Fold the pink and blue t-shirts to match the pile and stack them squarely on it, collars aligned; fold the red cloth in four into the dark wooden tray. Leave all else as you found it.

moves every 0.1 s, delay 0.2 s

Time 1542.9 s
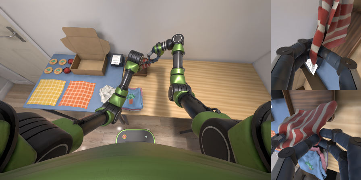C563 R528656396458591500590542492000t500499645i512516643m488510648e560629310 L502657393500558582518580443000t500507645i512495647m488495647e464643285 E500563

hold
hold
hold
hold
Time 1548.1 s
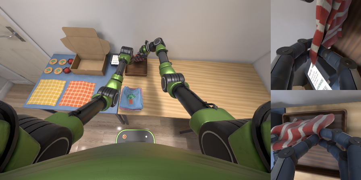C563 R512675425477590537597523503000t500498645i512516643m488510648e548618320 L487675424500556583514582444000t500507645i512495647m488495647e461631304 E500563

R502509485497501499500 L497510485497500500500
R502510485497501499500 L497509486497500500500
R502509486497500499500 L497508486497499500500
R502510486497500499500 L497509486497499501500
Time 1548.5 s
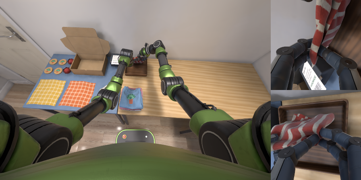C563 R512678421478591534597523502000t500498645i512516643m488510648e548621317 L486678420501559581514580442000t500507645i512495647m488495647e460634302 E500563

R502510486497500500500 L498510485497499501500
R502510486497500500500 L498509486497500500500
R502510486497500500500 L498509486497500500500
R502511486497500499500 L497509486496500500500
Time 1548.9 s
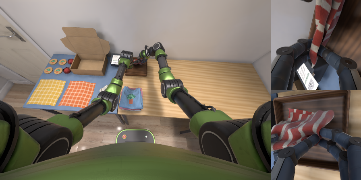C563 R512681417477592531597523502000t500498645i512516643m488510648e548624314 L486681416500562579514578439000t500507645i512495647m488495647e460635299 E500563

R502511486497501499500 L497510486496500500500
R502510487496501499500 L497510487496500500500
R502511487496501499500 L498510487496500500500
R502511487496500499500 L498510488496499500500
